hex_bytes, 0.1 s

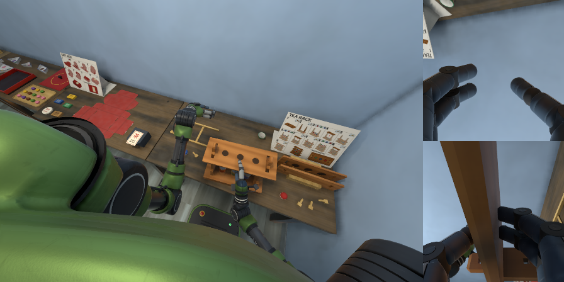R 142 681 269, 1 -7 100, 2 100 7, 6, tips 0 -12 145, 12 11 146, -12 10 146. L -9 602 563, 66 54 52, -65 8 75, 36, tips 0 27 145, 12 -26 147, -12 -25 146. Base. Camera 1720, 0 86 51, 100 0 0

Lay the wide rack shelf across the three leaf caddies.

8008997F3800800800FFF800800800800800800800800800800800800800800800B6B800800800800800800800800800800800800
